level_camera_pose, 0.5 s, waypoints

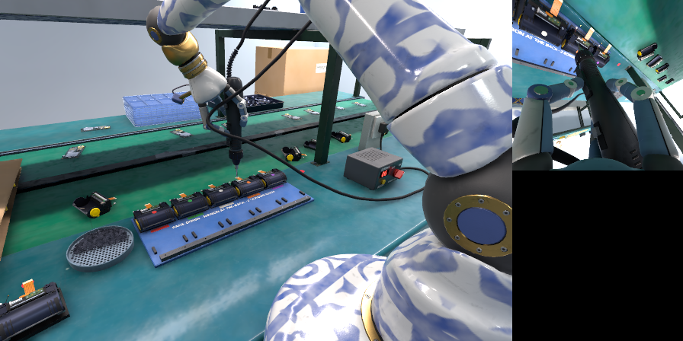R -51 200 667, 51 83 21, 56 -50 66, 36, tips 0 -32 146, 20 11 148, -22 10 149. Base. Camera 399, 1 44 90, 100 -3 0
R487550417551583521556450566036t500500500i500500500m500500500 B500500500

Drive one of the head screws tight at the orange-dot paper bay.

R487550417551583521556449566021t500509498i482490491m519492491
